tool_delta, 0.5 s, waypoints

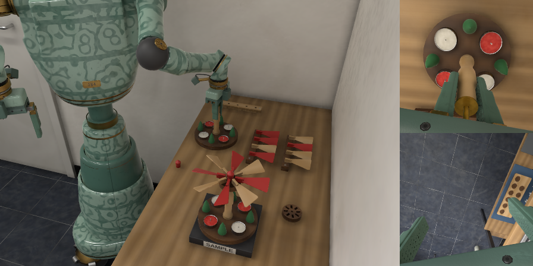R -473 532 726, 0 100 0, 97 0 22, 110. L 65 726 1123, 0 100 -1, 45 1 89, 23. Base. Camera 1631, 0 59 81, 100 0 0

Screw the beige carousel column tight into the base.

R500500500 L500497502499500631491 B500500500
